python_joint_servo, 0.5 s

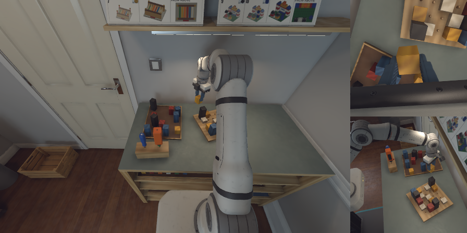R joints 0 41 75 0 63 56, 700 0 211, 0 0 -100, -83 -56 0, 36. Torso joints 583. Base. Camera 4 151 755, 69 1 -72, 1 -100 0
arm.servo_j([0.001, 0.722, 1.318, 0.003, 1.100, 0.977])
arm.gripper.move(0.036)
torso.move(0.583)
base.move(0.000, 0.000, 0.000)

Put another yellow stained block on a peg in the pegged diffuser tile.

arm.servo_j([0.179, 0.726, 1.342, 0.001, 1.076, 1.046])
arm.gripper.move(0.028)
